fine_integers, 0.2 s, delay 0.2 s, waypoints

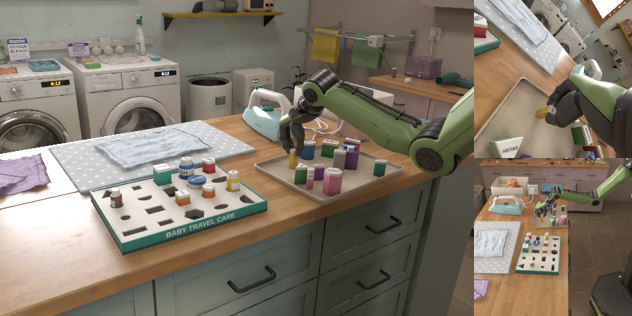R 599 -382 59, -8 -18 -98, 93 -37 0, 16, tips 15 32 125, 24 62 126, 6 63 125, -10 40 67. Base. Camera 97 532 467, 56 -73 -39, -79 -61 2
59935,-38188,5858,24999,16945,-2536,1569,1481,3173,12468,2399,6170,12575,630,6313,12511,-985,4012,6650,0,0,0

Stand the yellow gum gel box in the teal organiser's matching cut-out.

59984,-38186,5789,24998,16923,-2551,0,1558,3975,12220,2336,5641,12470,632,6053,12485,-985,4012,6450,-2,0,-2
